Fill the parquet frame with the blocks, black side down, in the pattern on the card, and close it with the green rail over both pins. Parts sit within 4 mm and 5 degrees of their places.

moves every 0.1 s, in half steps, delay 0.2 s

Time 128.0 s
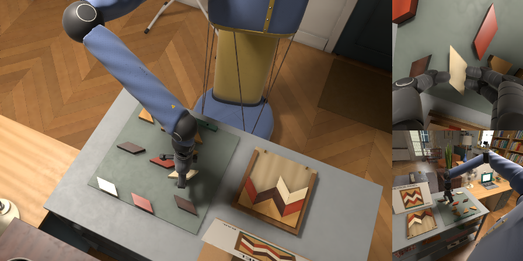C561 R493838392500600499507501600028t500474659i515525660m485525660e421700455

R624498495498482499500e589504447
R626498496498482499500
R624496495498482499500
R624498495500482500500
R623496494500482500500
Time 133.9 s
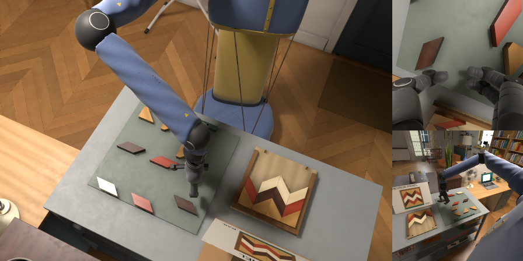C561 R496838384500600499503501600035t500470658i515528660m485528660e427700451

R382498499499518502500
R380496498500518500500
R379496498500518500500e455502543
R380496500499518502500
R380494498499516502500
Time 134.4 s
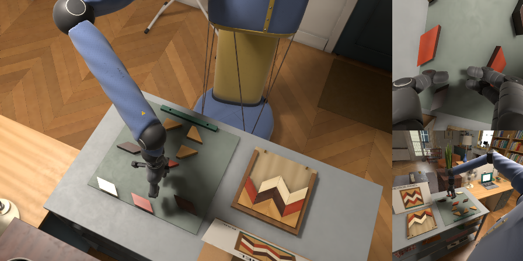C561 R462838383501600499520501598035t500470658i515528660m485528660e409701465

R380496500499516502500
R387500499499518502500
R395506500499516502500e481512521
R418510500499512502500e493510508
R446510500499508502500
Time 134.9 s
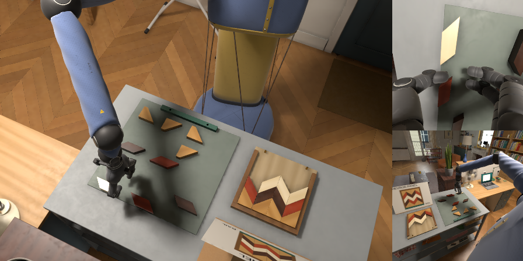C561 R428838383500600499536501593035t500470658i515528660m485528660e399702476

R472508500499504502500
R491502501
hold
hold
hold
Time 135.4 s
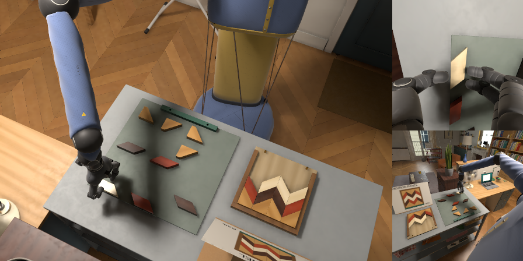C561 R414841383500600499542501591035t500470658i515528660m485528660e397703479

hold
hold
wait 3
R503508503
R503520503
R502528501
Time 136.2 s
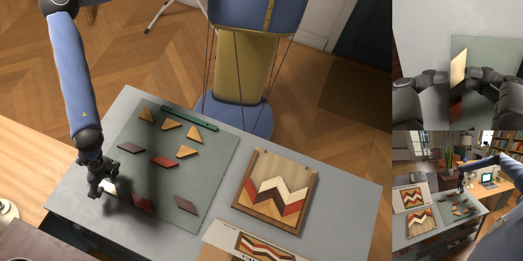C561 R414841383499600499542501591035t500470658i515528660m485528660e397703479

R502524501
R502512501
hold
hold
hold
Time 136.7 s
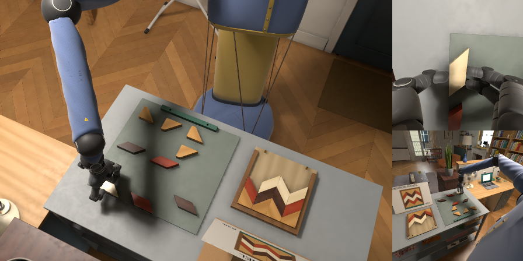C561 R414848383499600499542501591035t500470658i515528660m485528660e398707477

hold
Rt500505500i500495500m500495500
hold
Ri500495500
Rt500499500i500499500m500501500
Rt500501498i500498498m500499499
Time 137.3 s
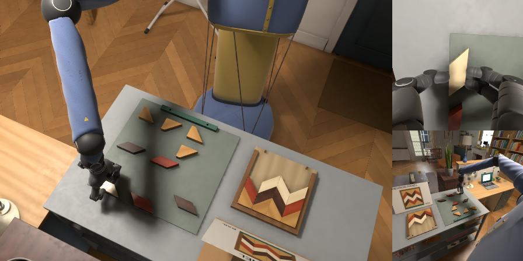C561 R414848383499600499542501591029t500473659i515525660m485525660e397707477

Rt500503498i500497498m500497499
Rt500504498m500497499
Rt500505498i500496499m500496499
R503486503
R504466501t500506498m500496499
R512452502500502500500i500495499
R526450504500504500500m500495498
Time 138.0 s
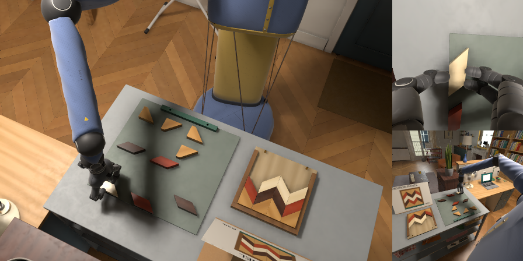C561 R414847383499600499542501591028t500473658i515524660m485524660e397706478

R549464506500506500500
R573482505500510500500e516494481
R596494507502514501500
R615496508502518501500
R624498512501518498500
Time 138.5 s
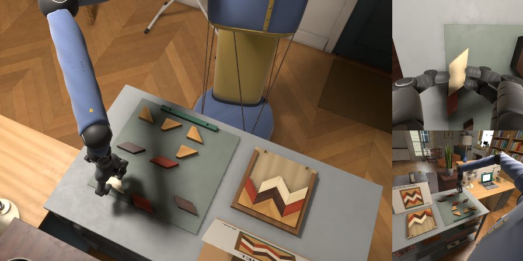C561 R424838384500600499547501588028t500473659i515524660m485524660e397702478

R629496512501518498500e532510463
R629498512501520498500e538512457
R631498510500520500500e544516453
R630498512500518500500e549516451
R630496512501518498500e551516451
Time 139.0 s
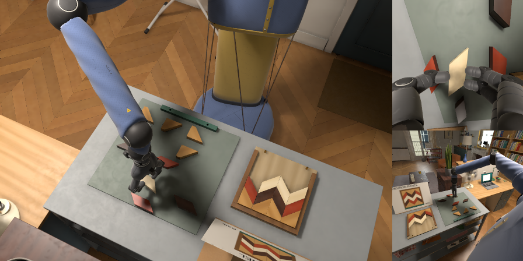C561 R458838386499600499562501579028t500473659i515524660m485524660e406703468

R629496512501520498500e556516451
R629498512500520500500e563520447
R629496510500518500500e565520448
R631496510501518498500e572520449
R630500512501520498500e575520450
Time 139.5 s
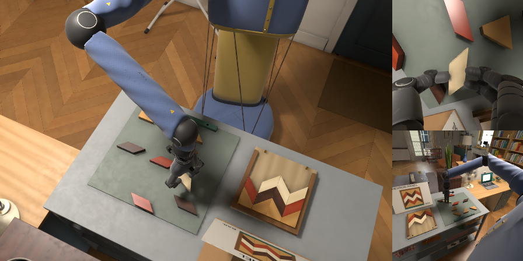C561 R493838389499600499576501565028t500473659i515524661m485524660e421707454

R627498511500520500500
R630496512500518500500
R630496512501518498500
R624498512501518498500e590512458
R617500509500518500500e600482459
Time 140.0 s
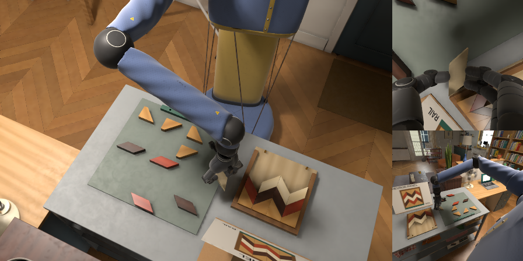C561 R529838391499600500586501550028t500473659i515524661m485524660e443712440

R598500508498516499500e587482465
R576498508498510499500
R550496504499506497500
R528500505501504498500
R512498502
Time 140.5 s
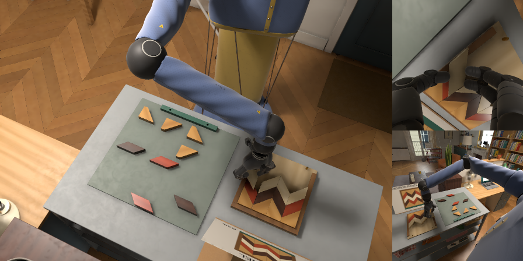C561 R558838393499600500593501537028t500473659i515524661m485524660e467710431

R506500502
R504500501
R504500501
hold
hold
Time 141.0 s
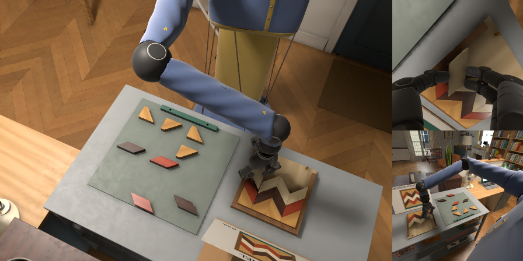C561 R562839393500600500594500535028t500473659i515524661m485524660e469712430

hold
R501498503499500502500
hold
R502504501500502500500
R500510500
R503516499
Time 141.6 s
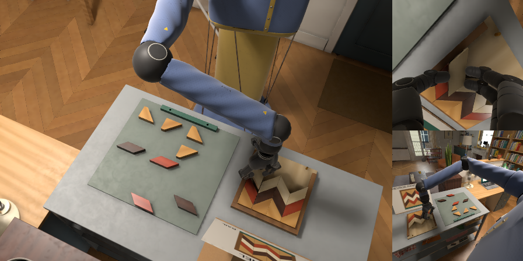C561 R562839393499600500594501535028t500473659i515524661m485524660e470712430

R504518495
R502518494
R498514495
R499508497
R499504497
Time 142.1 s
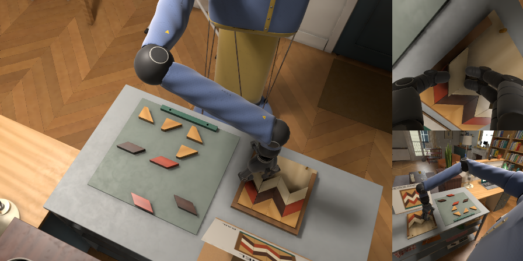C561 R562844392500600500594500534028t500473659i515524661m485524660e471715430

hold
R502498501
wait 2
Rt500503498i500498499m500498499
Rt500499500i500499500m500499500
Rt500498500i500502500m500502500
Rt500497500i500503500m500503500
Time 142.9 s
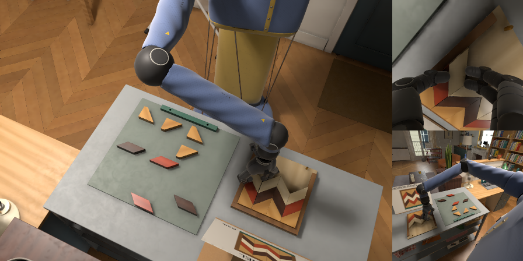C561 R561845391500600500594500534028t500473659i515524661m485524660e471716430

Rt500497500i500505500m500504500
hold
hold
hold
R499488502t500501500
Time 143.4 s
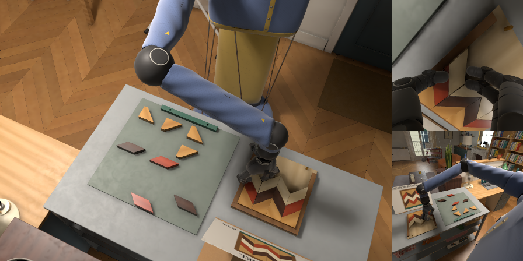C561 R561845391500600500594500534035t500470659i515528661m485528660e471716430

R495470502
R479460509499496502500i500499500
R455466517500490500500
R427478523500486500500
R402488526500482500500e412476532
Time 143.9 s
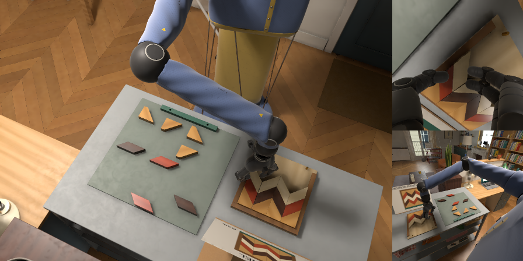C561 R557839392499600500593501536035t500471659i515528661m485528660e468713431

R390496530502480501500e410478538
R386498533502480501500e405486545
R386498533502480501500e403488550
R388498534500480500500e405490555
R386498535500478500500e405492562
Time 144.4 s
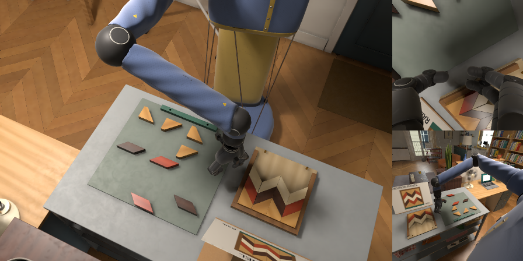C561 R528838400500600499585501552035t500471659i515528661m485528660e443707440

R386496533502478501500e411486562
R387498531501480503500e414488565
R387498531499480502500e417490571
R386498535502480501500e419492576
R386496533502480501500e425490576
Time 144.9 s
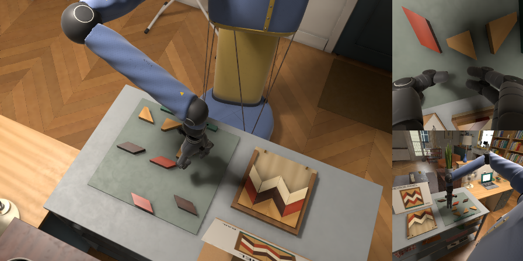C561 R496838409500600499573501569035t500471659i515528661m485528660e417702458

R388498534501480503500e429494577
R387496531499480502500e431494583
R386498533500480500500e438496583
R388498534502478501500
R393500531499480502500
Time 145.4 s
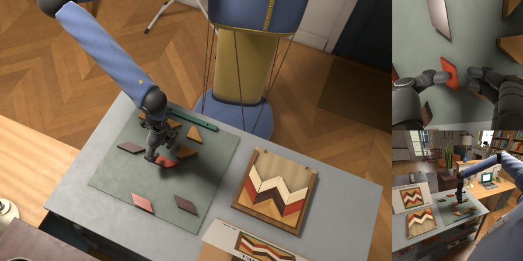C561 R463838418500600499557501582035t500471659i515528661m485528660e396699480

R402506526499482502500e448532583
R421508521499486502500
R449512516501492503500
R476508508501496503500
R494504504
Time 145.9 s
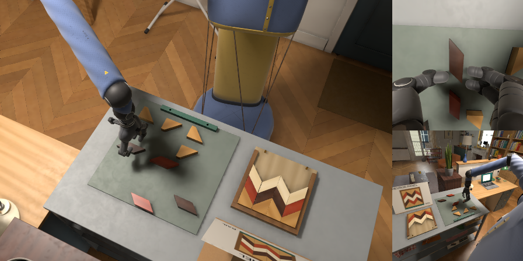C561 R437840425500600499543501590035t500471659i515528661m485528660e382703502

hold
hold
hold
R502510501
R503522499
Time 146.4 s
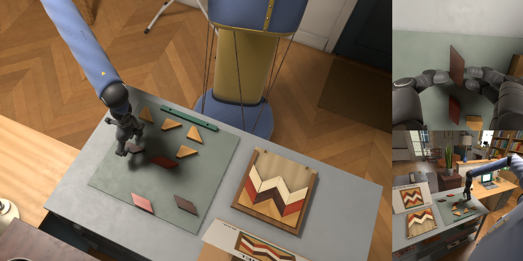C561 R435841426499600500542500591035t500471659i515528661m485528660e381704504

R503526499
R502524501
R501514503
R502500501498500499500
hold
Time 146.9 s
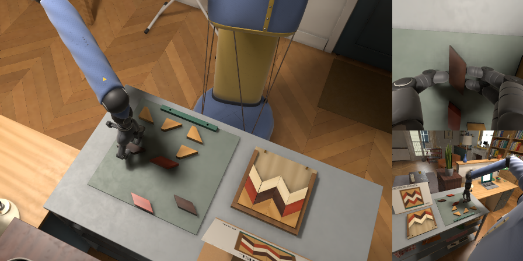C561 R435848426499600500542500591035t500471659i515528661m485528660e381707502

hold
Rt500504500i500495500m500496500
Rt500505500m500495500
Ri500494500m500495500
Rt500499500i500499499m500499500
